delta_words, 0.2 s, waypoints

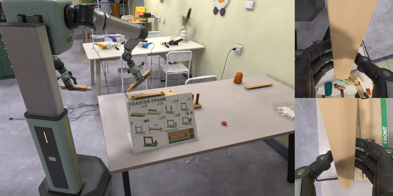R -57 694 1547, 42 90 13, 31 -1 -95, 30, tips 0 -24 144, 23 24 146, 0 24 147, -23 24 146. L -578 716 1451, 40 91 10, 14 -17 98, 30, tips 0 24 144, 23 -24 147, 0 -24 147, -23 -24 147. Base. Camera 1594, 0 49 87, 100 -1 0

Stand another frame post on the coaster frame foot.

R right 44 up 23 near 3 tipaway 4 tipright 13 close 15t500519493i500489497m500488497r500489497 L up 1 close 15t500481493i500511497m500511497r500511497 B500500500
